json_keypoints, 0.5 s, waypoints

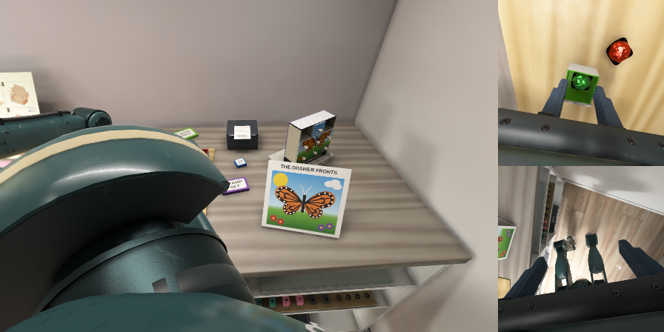R 403 -106 351, 0 0 -100, 0 -100 0, 110. L 18 619 58, 0 0 -100, 61 79 0, 41. Base. Head 57 40. Camera 76 71 502, 42 64 -65, 84 -55 0
{"right": {"points": [403.1, -106.1, 471.2, 403.3, -40.9, 351.3, 403.0, -170.9, 351.1]}, "left": {"points": [18.2, 618.9, 178.1, 36.7, 643.1, 58.1, -0.2, 595.1, 58.0]}, "base": [0.0, 0.0, 0.000], "head": [0.988, 0.705]}

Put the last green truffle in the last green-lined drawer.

{"right": {"points": [403.0, -106.0, 471.0, 403.2, -40.9, 351.1, 403.0, -170.9, 351.0]}, "left": {"points": [15.8, 621.9, 182.9, 20.9, 636.3, 62.9, 10.6, 607.7, 62.9]}, "base": [-0.2, 0.1, 0.000], "head": [0.987, 0.705]}
